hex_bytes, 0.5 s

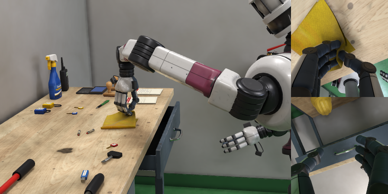R 327 696 1671, -92 38 8, -20 -29 -94, 68, tips 0 -44 145, 23 42 147, 0 42 147, -23 42 147. L -89 505 1607, -1 100 -1, 75 1 66, 0, tips 0 6 142, 23 -6 144, 0 -11 146, -23 -7 144. Camera 1451, -1 27 96, 100 4 0

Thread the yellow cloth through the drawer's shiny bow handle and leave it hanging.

800800800800800800740800800800800800800800800800800800800800800800800800800F038008808358008338138007B381B800827823
